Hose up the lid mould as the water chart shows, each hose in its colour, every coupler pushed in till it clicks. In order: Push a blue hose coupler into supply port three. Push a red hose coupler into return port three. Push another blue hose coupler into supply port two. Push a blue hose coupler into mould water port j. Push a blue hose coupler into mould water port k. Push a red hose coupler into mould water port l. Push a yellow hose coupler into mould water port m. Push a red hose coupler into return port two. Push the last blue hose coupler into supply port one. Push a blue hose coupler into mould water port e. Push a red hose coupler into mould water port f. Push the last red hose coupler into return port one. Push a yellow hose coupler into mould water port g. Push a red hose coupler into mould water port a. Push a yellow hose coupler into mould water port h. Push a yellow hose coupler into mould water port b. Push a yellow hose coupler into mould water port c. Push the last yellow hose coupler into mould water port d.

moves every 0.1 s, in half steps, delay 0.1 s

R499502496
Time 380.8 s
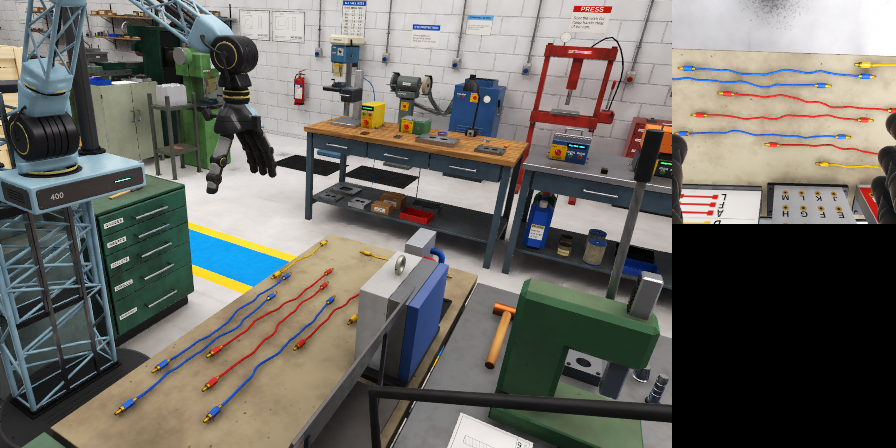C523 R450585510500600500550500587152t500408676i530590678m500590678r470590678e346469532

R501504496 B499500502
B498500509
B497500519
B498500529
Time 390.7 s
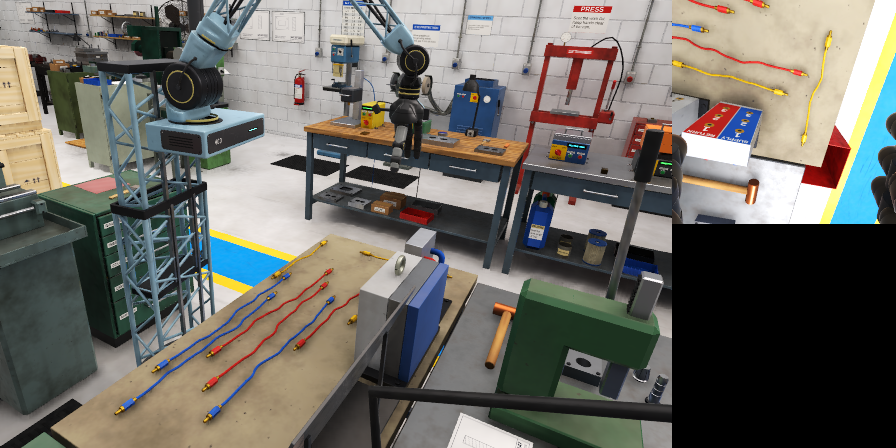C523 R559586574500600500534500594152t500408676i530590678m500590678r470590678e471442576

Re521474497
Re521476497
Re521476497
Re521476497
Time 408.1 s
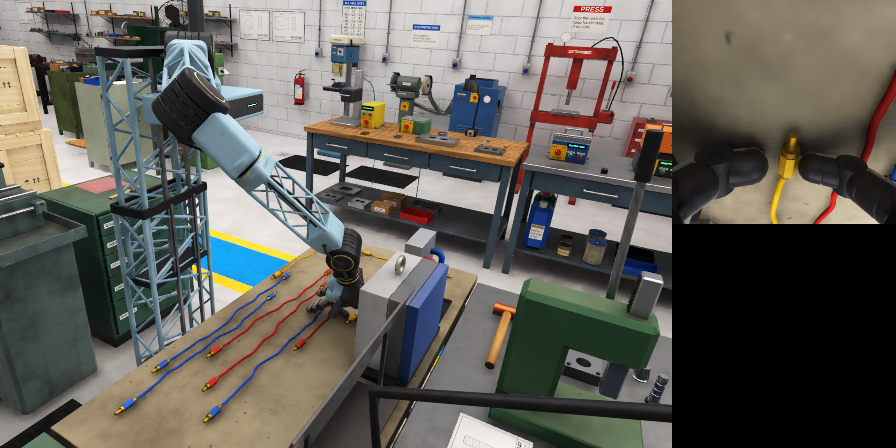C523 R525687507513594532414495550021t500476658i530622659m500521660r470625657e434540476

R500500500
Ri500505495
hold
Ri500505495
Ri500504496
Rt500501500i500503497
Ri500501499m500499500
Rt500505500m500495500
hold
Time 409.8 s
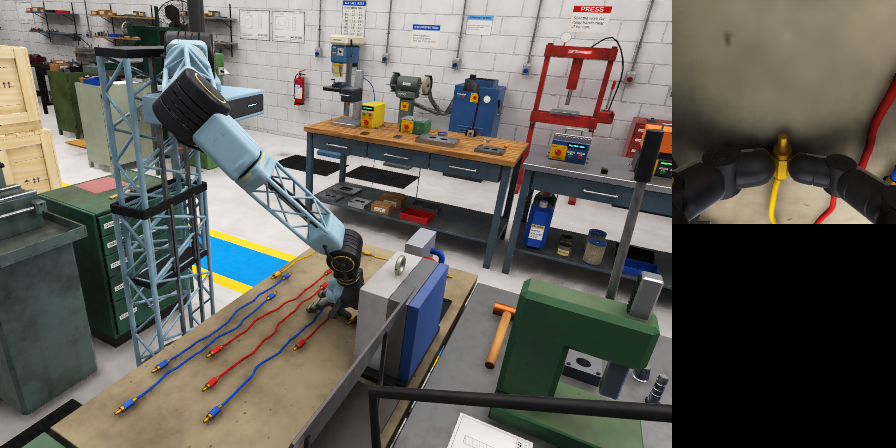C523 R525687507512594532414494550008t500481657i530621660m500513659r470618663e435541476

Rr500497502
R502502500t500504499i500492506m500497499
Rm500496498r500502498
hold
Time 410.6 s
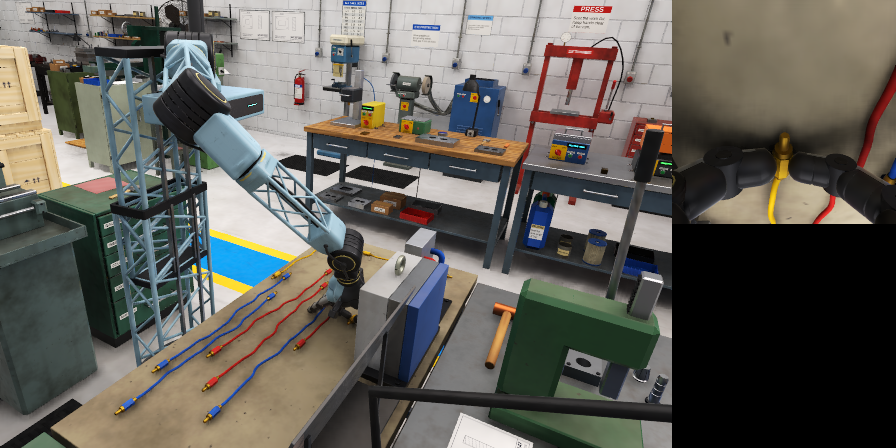C523 R525687507512594533414493550008t500482658i530618663m500513660r470608670e435540476

Rr500502499
hold
Rr500500499
hold
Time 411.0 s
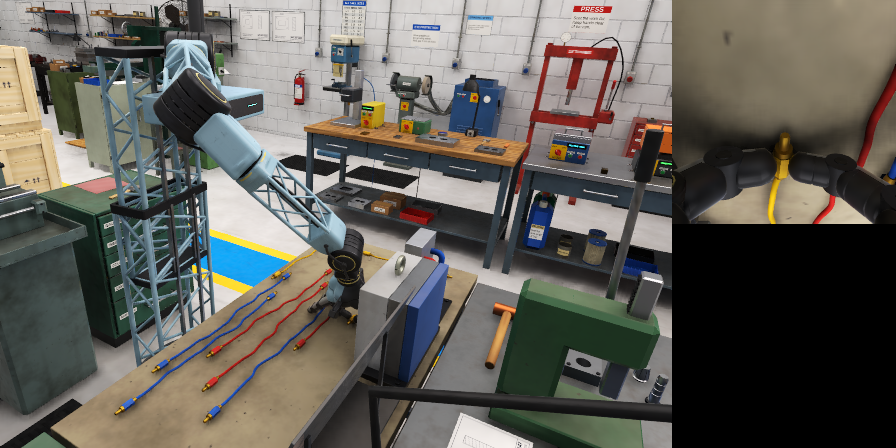C523 R525687507511594533414493550008t500482658i530618663m500513660r470609670e435540476

Rr500498501
Rr500493504
R500502500r500492505
R496486501
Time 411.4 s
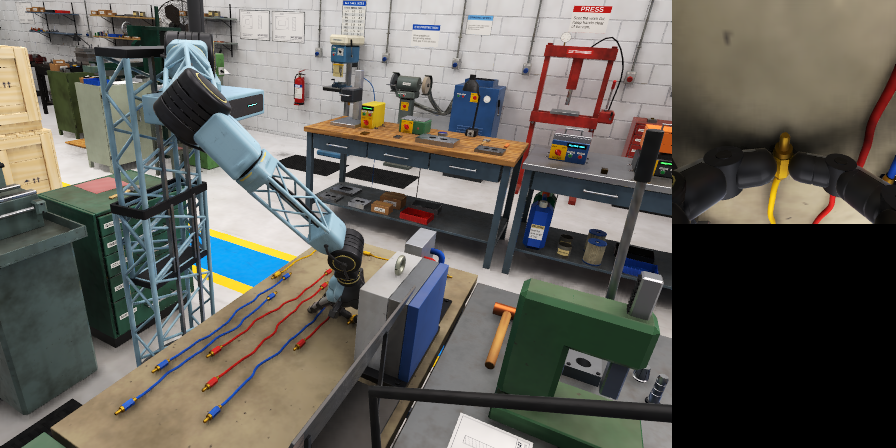C523 R525687507511594533414493550008t500482658i530617663m500513660r470605671e435540476

R487468501
R469462481496502499500t500505498i500492505r500498501
R456466451496504501500i500492505m500494497
R447478425495504503500i500493504m500493497
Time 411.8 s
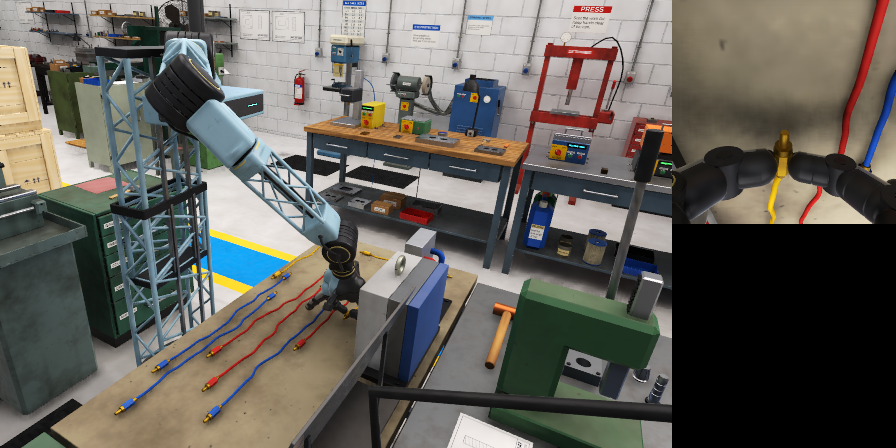C523 R521680504512594530414495551007t500483657i530609669m500513660r470600675e432534475

R443490414493506505500t500504498i500493504m500494497r500499500
R442496409493506505500t500503499m500496498
R445498408490506506500t500502499i500498501r500501499e457486492
R443500405490508508500i500501499r500504498
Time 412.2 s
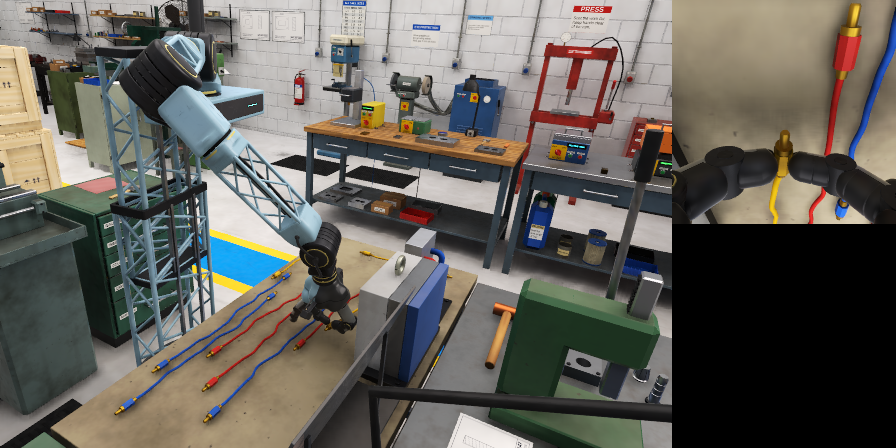C523 R508678485511596525417495555007t500483658i530601674m500513660r470598675e422528472

R445500408490510508500i500503498r500505497
R447500408488510508500r500505497
R445498406488508508500i500503498e478484497
R443500405488508510500i500503498r500503498e480490496
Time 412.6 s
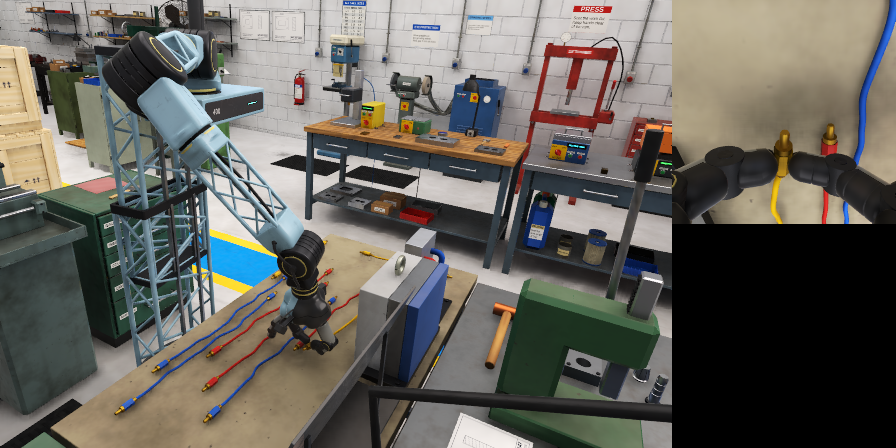C523 R496678465507598517421495561007t500483658i530603672m500513660r470604672e415525471

R445500408488510510500e484492498
R447498408488510510500i500501500m500495498
R445500408490508510500m500496498
R445500406490508510500
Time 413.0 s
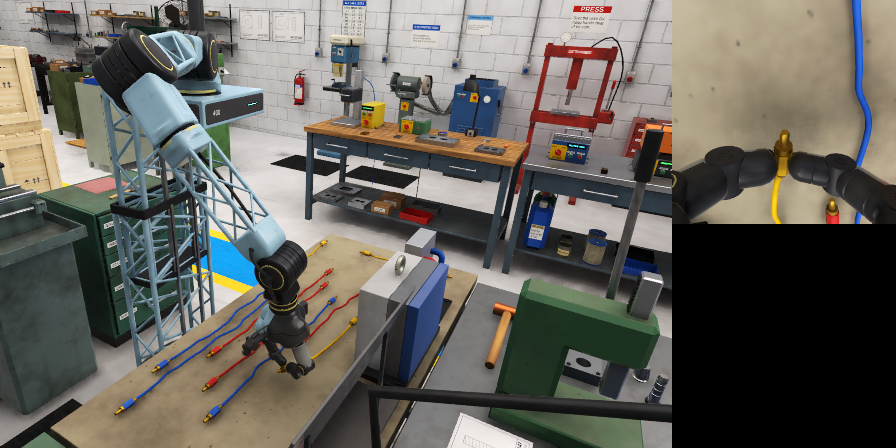C523 R483678444501600509426495567007t500483658i530606671m500513660r470606671e411524471

R445502406490510508500i500499500
R447500406490508508500t500503498m500495497r500499501e492512500
R445502408490508510500t500502499i500499500m500496498r500497502e492522500
R447506408490508508500t500503498i500498501m500495497
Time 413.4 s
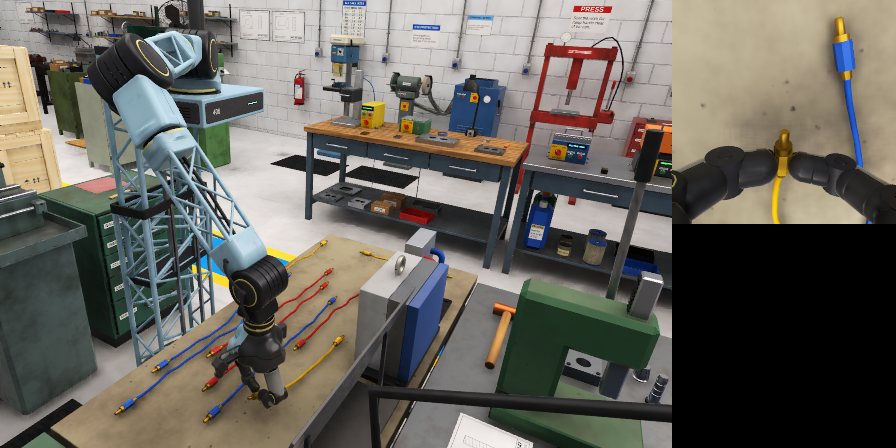C523 R471677423495600503430495572007t500483658i530605671m500513660r470606671e409526470

R451508409492506507500i500497502r500496502
R458512421492504507500t500504498i500494503m500494497r500495502
R467524437i500494503m500493496r500494503
R482532463i500494503m500492496r500495503
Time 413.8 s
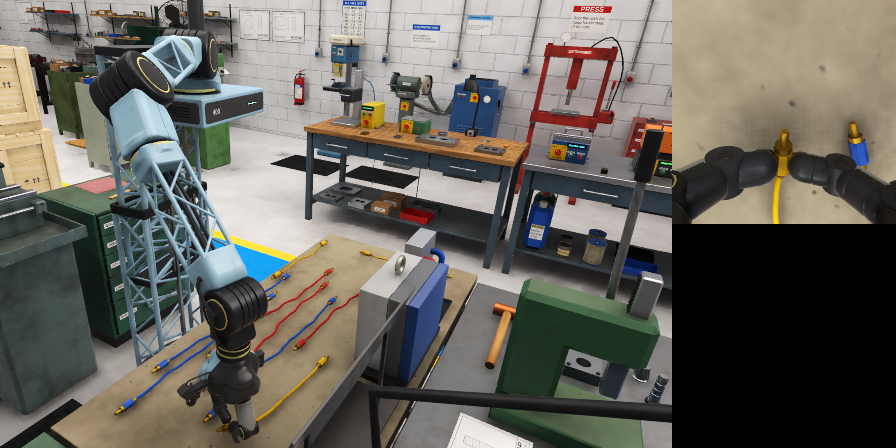C523 R461680405491600499434495575007t500483658i530601673m500513660r470600673e408534471

R493534486m500493497r500497502
R500522498t500502499i500501500m500497499r500500499
R502508500t500500499i500503498m500501500r500502499
Rt500499500
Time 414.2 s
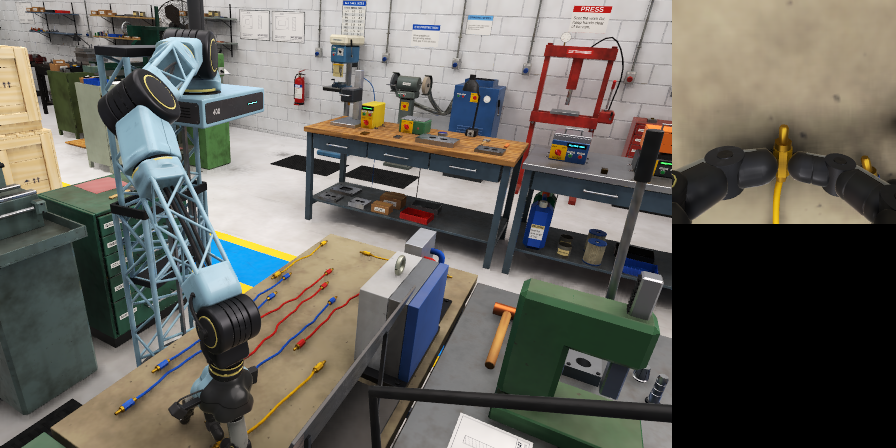C523 R459685402490600499434494575007t500483658i530598675m500513661r470599674e410541472

Rm500502500
Rt500498500
Rt500497500m500503500r500499500
Rt500494500i500506497m500506500r500504497
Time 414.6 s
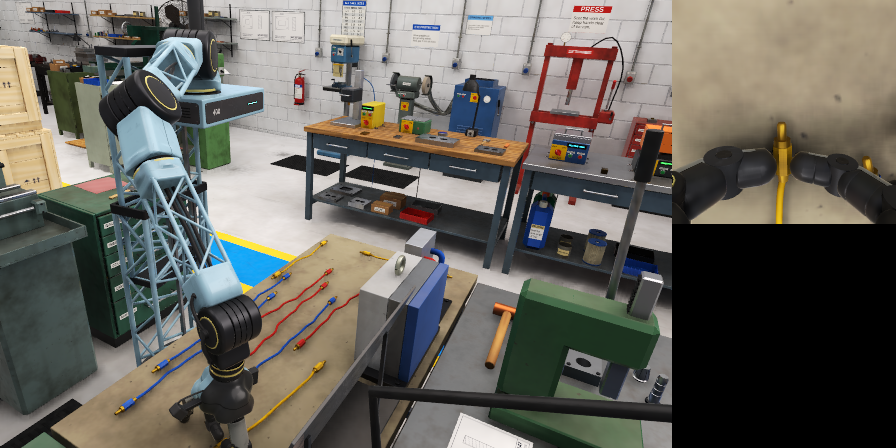C523 R459685402490599499434494575010t500482658i530600673m500515661r470601673e411542472

Rt500496500i500515491r500507496
Ri500518489r500517490
Ri500517489r500519487
Ri500511492r500520485
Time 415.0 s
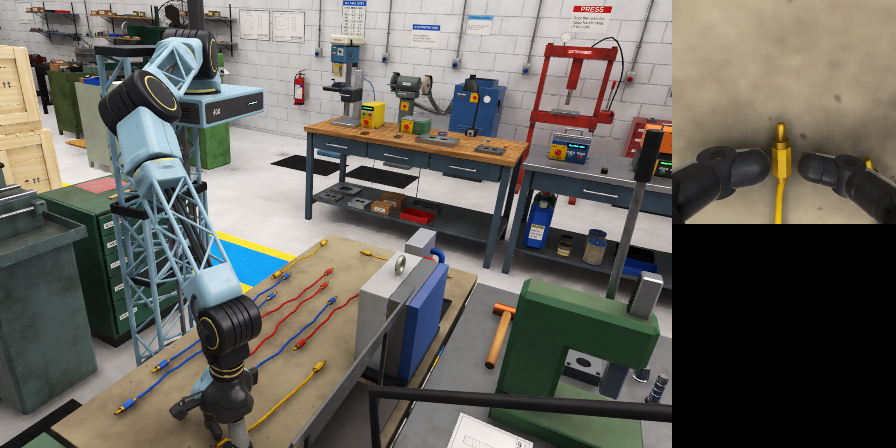C523 R459685402490599498434494575019t500478658i530615665m500520661r470612667e411542472

Ri500507495r500510491
Rr500504497
Ri500502498
hold
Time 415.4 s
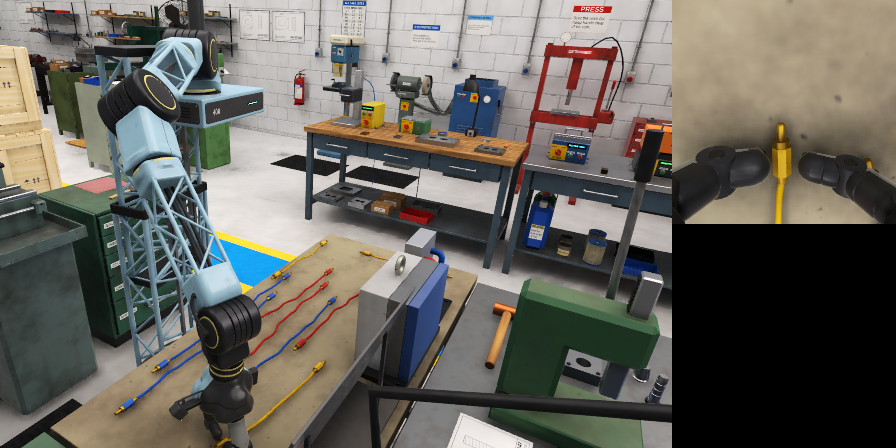C523 R459685402490599498434495575020t500477658i530623658m500520661r470626656e410541472

Ri500502498r500499501
R500498502i500503497
R497478503
R494450507e479452491
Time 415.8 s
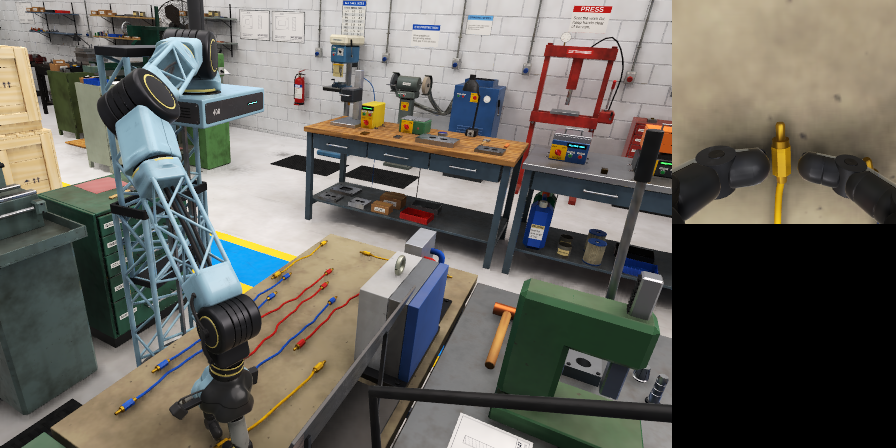C523 R459685402490599498434495575020t500477658i530622659m500520661r470625657e410541472

R501432525500498500500e477424491
R511432550500494502500e481414494
R525446573500490502500
R535464590500488502500
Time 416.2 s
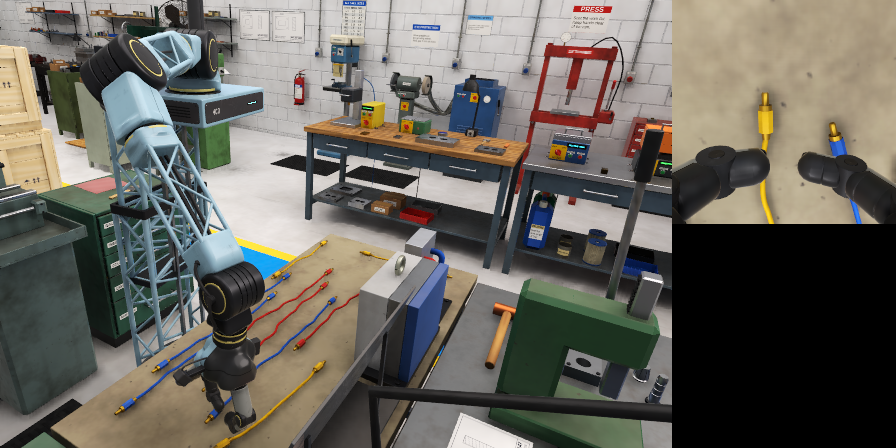C523 R460671409490599496431496573020t500477658i530622659m500520661r470625657e406526470

R540478597502488502500
R539484599502488502500
R541488599502488502500e535456508
R541490599500486502500e537464508
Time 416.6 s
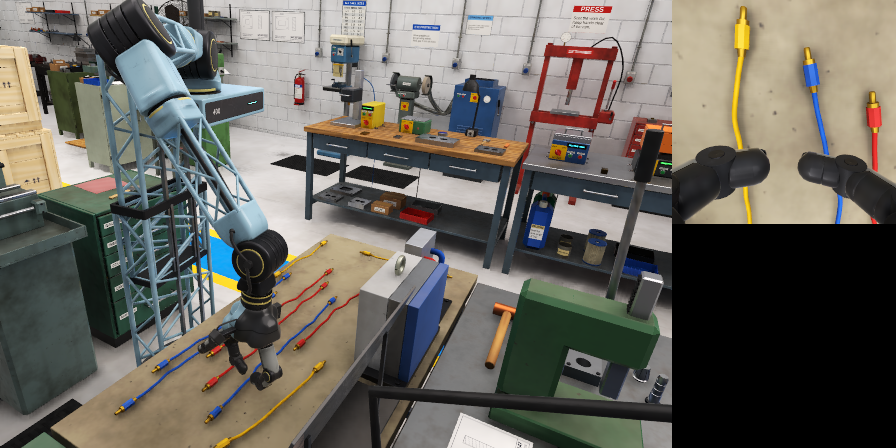C523 R469667430489599494425496566020t500477658i530622659m500520661r470625657e411510471

R541492599500486502500e547466510
R541494599502488500500
R541498599502488500500
R542500597500488502500e560478517
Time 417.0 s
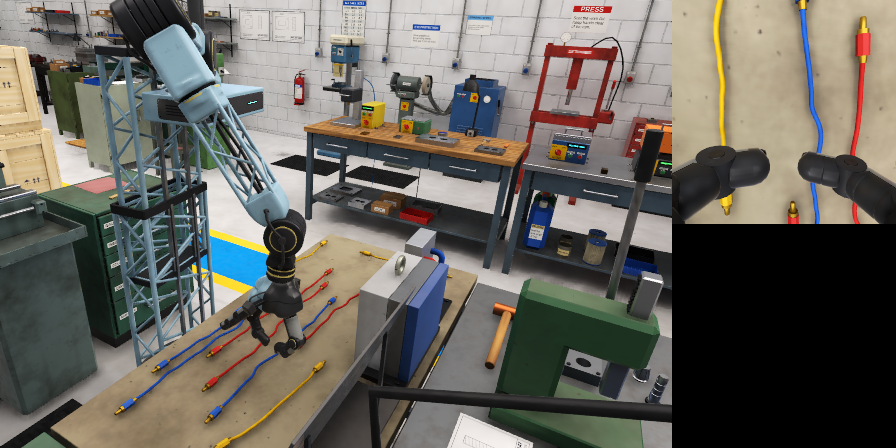C523 R478665451489599492419496558020t500477658i530622659m500520661r470625657e421502474

R541504593500490502500e560488517
R540510589500492502500e558496517
R533518573502494502500
R529526556502496500500
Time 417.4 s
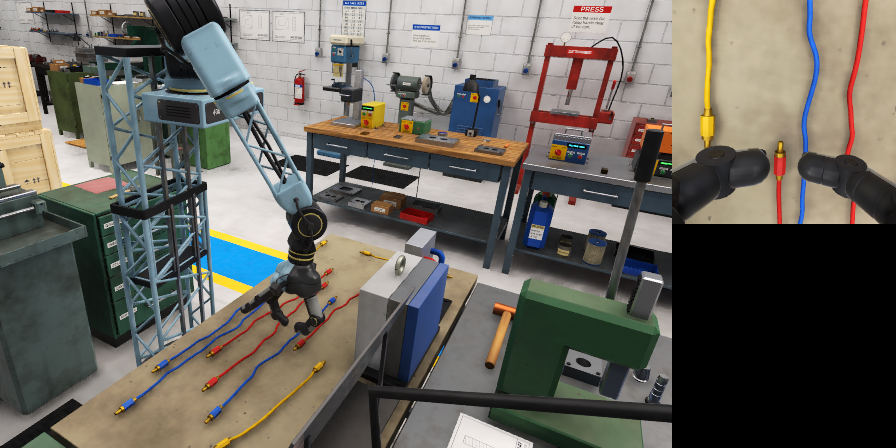C523 R487667471488599490415495552020t500477658i530622659m500521661r470625657e435498477

R517520533
R506506512500498500500
R500498500
hold
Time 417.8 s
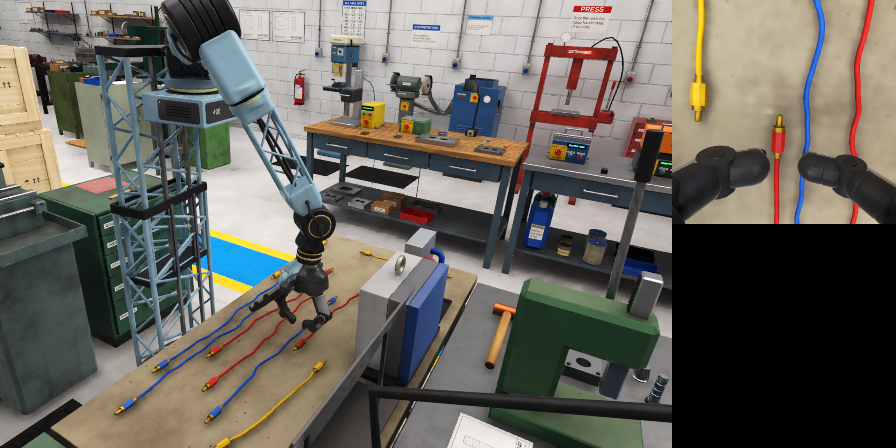C523 R490670476488599490414495551020t500477658i530622659m500521661r470625657e441501479

R500502500
R502522500
R503548503500502500500e509546496
R505562505
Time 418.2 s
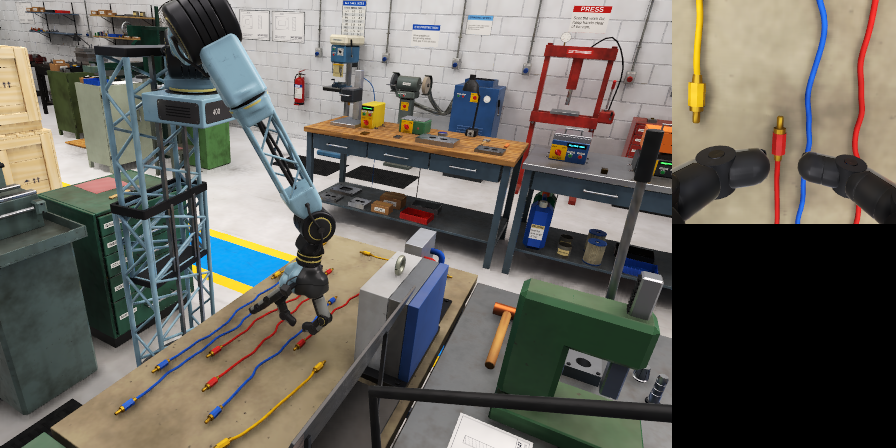C523 R490673476488599490414495551020t500477658i530622659m500521661r470625657e442502479

R503558503
R502544502
R500532500
R498518500
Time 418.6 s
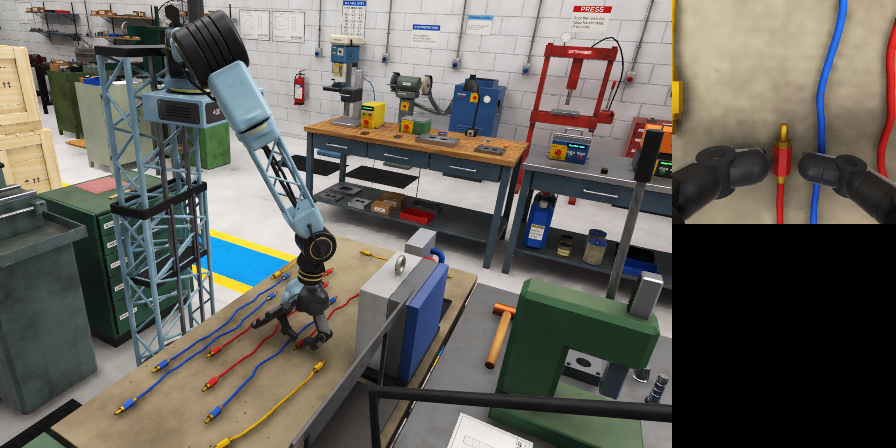C523 R491685477488599491414495551020t500477658i530622659m500521661r470625657e445513479

hold
hold
hold
Rt500501500i500503497m500498499
Rt500504500m500495499
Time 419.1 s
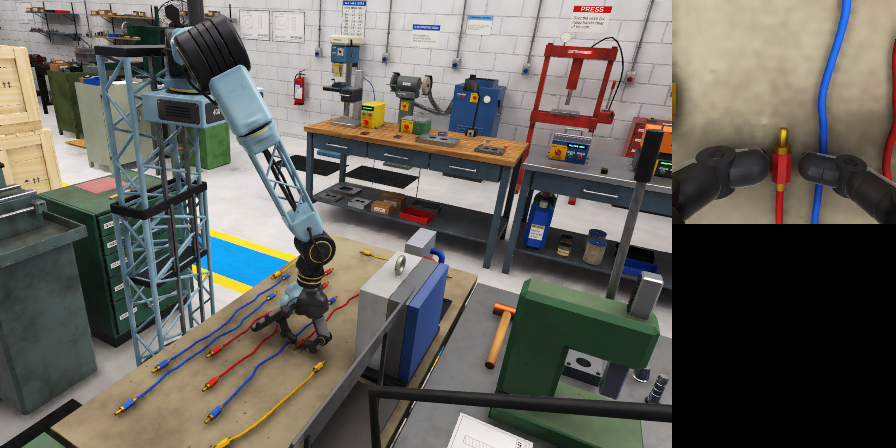C523 R491687477488599490414495551020t500477658i530622659m500520661r470625657e446515479

Rt500505500
Ri500503497m500495500
Rt500504500m500495500
Rt500500501m500495500
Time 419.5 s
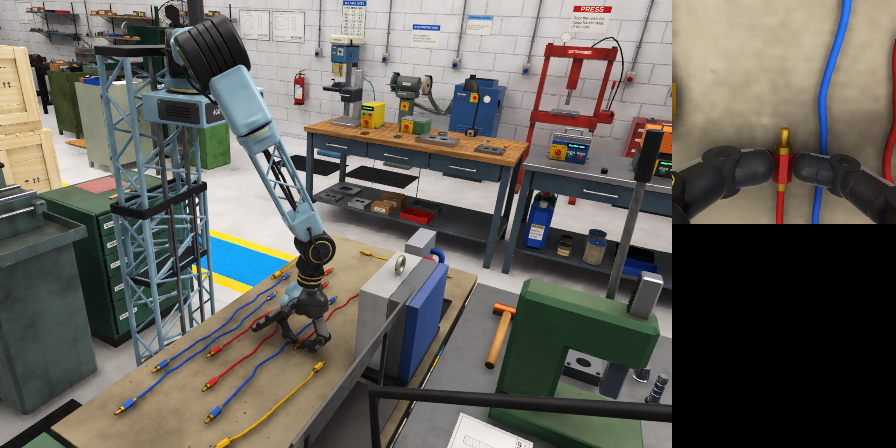C523 R491686477488599490414495551011t500481658i530621660m500516660r470625657e446515479

Rt500500499i500503497m500498499
Rt500501498i500500499m500496497r500497503
Rt500504497i500496503m500494496r500492507
Ri500493505r500491508
Rt500505498i500494504r500491507
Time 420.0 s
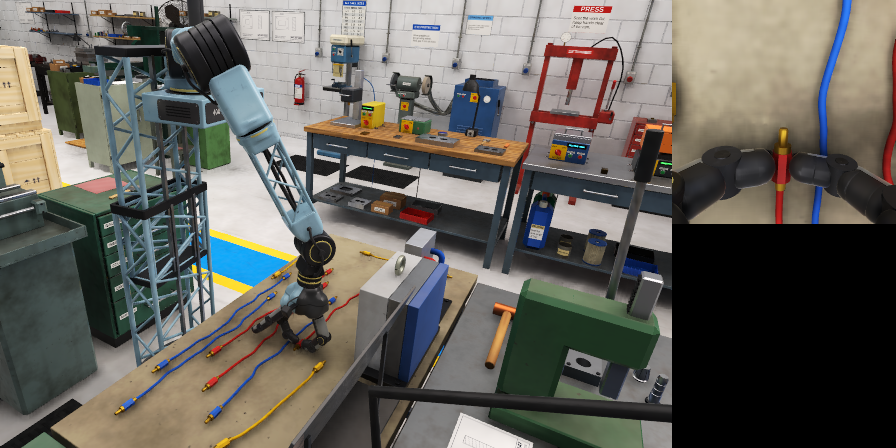C523 R491687477488599490414495551009t500481657i530617664m500514659r470622659e446515479

Rt500503499i500499501m500497499r500493505
Rm500496499
Rt500503499r500494504
R499486496t500504498i500502499m500495498r500493505e487494495
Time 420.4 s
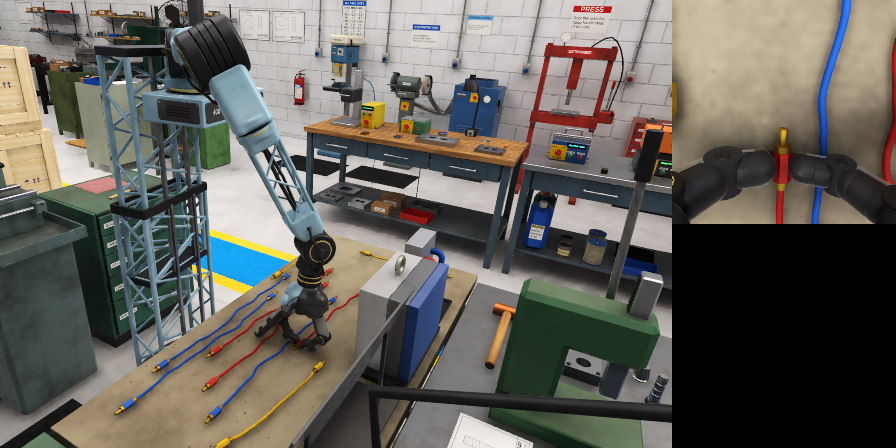C523 R491686477488599490414495551008t500482657i530609669m500513659r470614666e446515479

R496466491e477476493
R481462465500502500500t500504498i500498501m500493497r500494504e469468491
R466472439500504500500t500504498i500498501e456478486
R455484416498506500500i500497502e448488484
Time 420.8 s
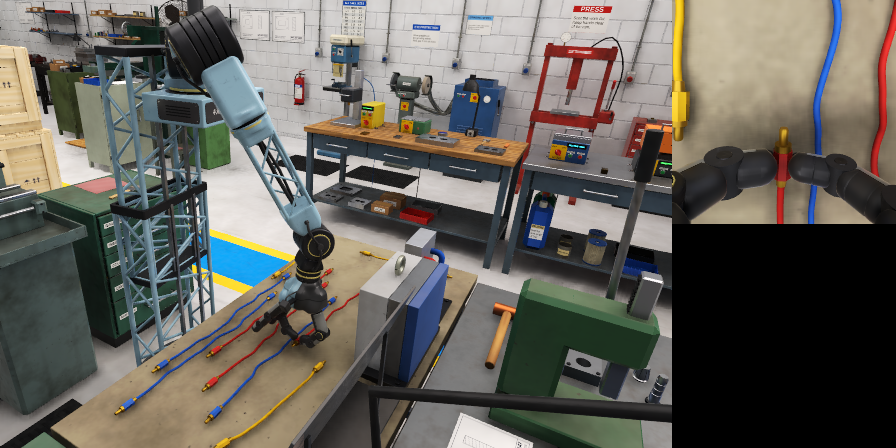C523 R489681474488599490415495552007t500483657i530611668m500513660r470607671e442511478

R447494406498506502500t500505498i500494503r500498501e444500483
R446496404497508503500e444510483
R446496402495508503500i500495503m500492496r500498501e446510486
R446500402496508501500i500494503r500497501
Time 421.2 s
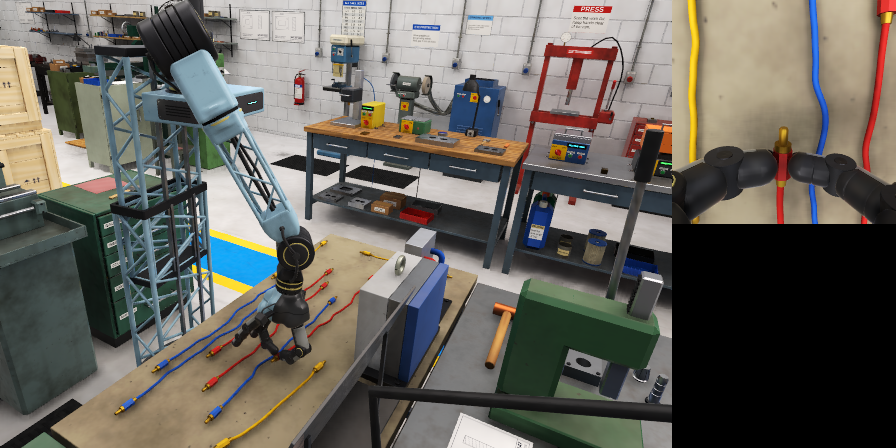C523 R478678454486599490417494556007t500483657i530604672m500513660r470604673e430511474

R446500402496510501500
R446498402495510503500r500497501e459520491
R446500402495510503500i500496502r500496502e463526492
R446502402495508503500i500496502r500495502e464528494
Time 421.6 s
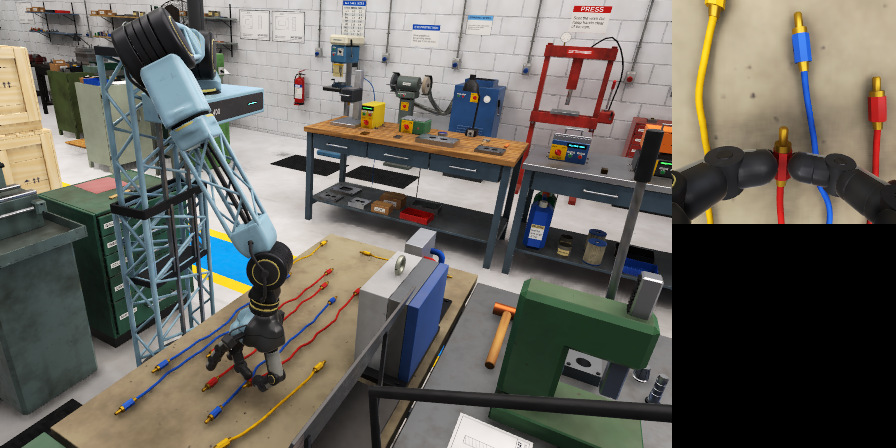C523 R466678433484598488422494562007t500483658i530599675m500513660r470600674e419515472

R444500401493508503500
R447502406495508503500e470536495
R449504409495506503500
R454512420496504501500
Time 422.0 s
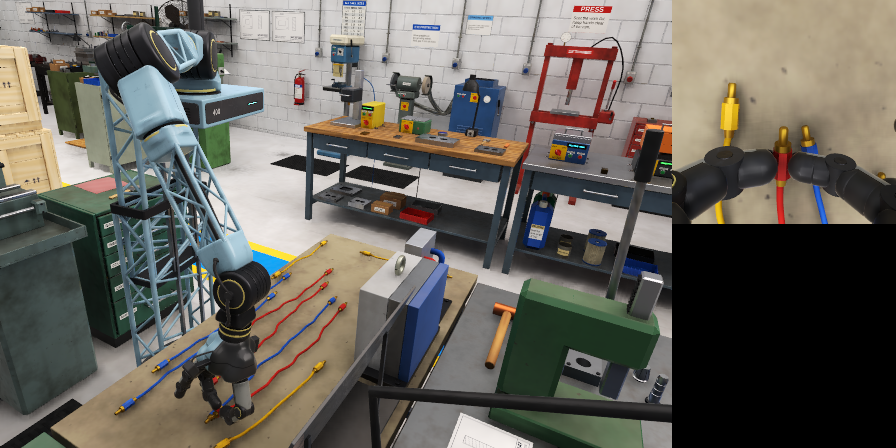C523 R454678412481597487426494567007t500483658i530596676m500513660r470595676e412522471

R463520434496504501500
R478530460e498552502
R493534484t500504498i500499500m500493497r500499500e499542504
R500526498t500502499m500497499r500499500
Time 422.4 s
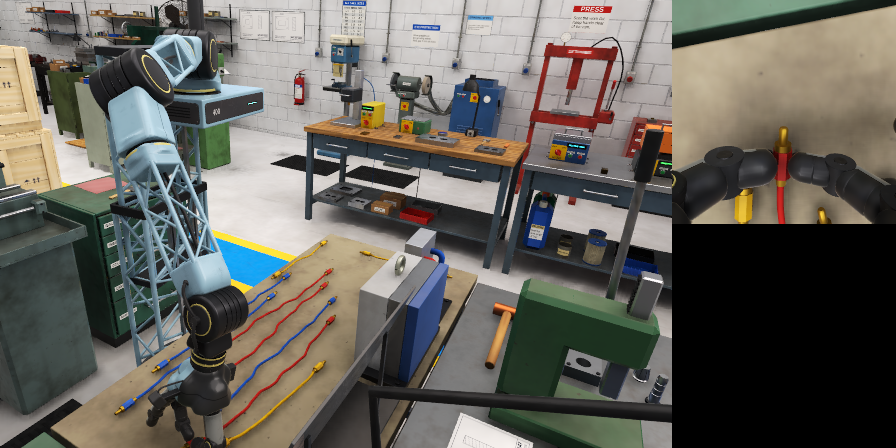C523 R445683398480597487428494569007t500483658i530595676m500513660r470596676e409533471

Rt500499500i500501500m500501500r500497502
Ri500501500r500497502
Rr500497502
Rt500498500m500502500r500496502
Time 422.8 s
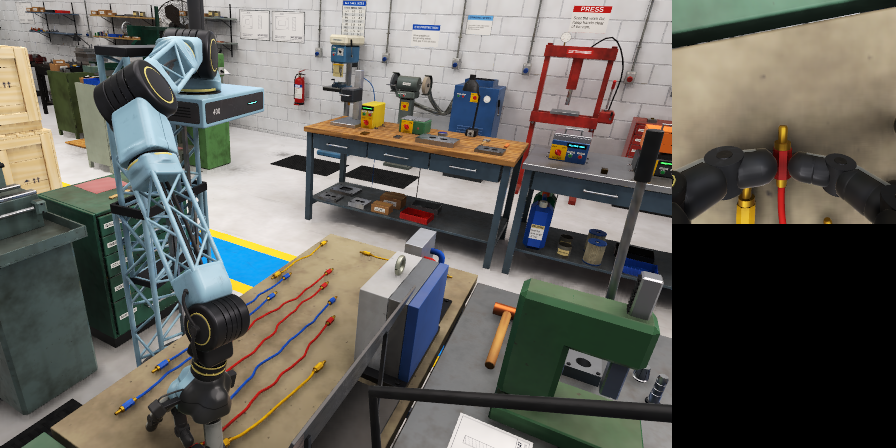C523 R446684397478597489428492569008t500482658i530596676m500513660r470600674e410537471

Rt500497500m500503500r500496502
Rt500494500i500507496m500506500r500502500
Rt500496500i500516491r500507497
R497514503493498496500i500521487m500504500r500516491
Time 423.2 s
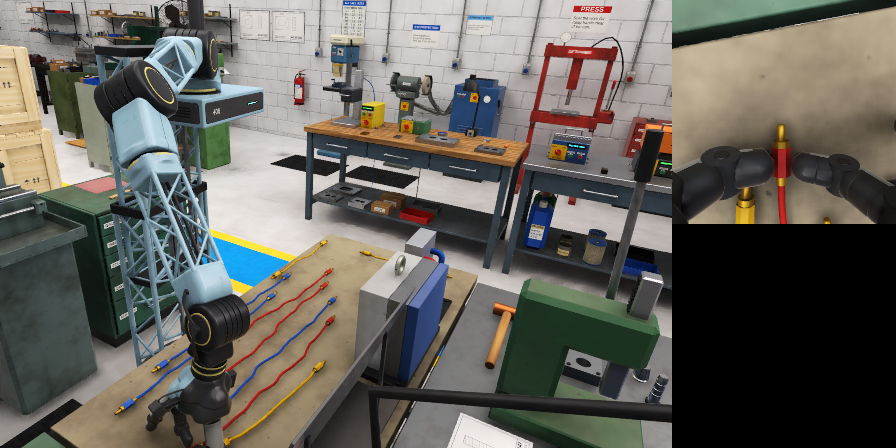C523 R446684397478597489428492569013t500480658i530597676m500516660r470599674e410537471

Ri500519487r500515490
Ri500513490r500514490
Ri500509493r500514488
Ri500506495r500514487
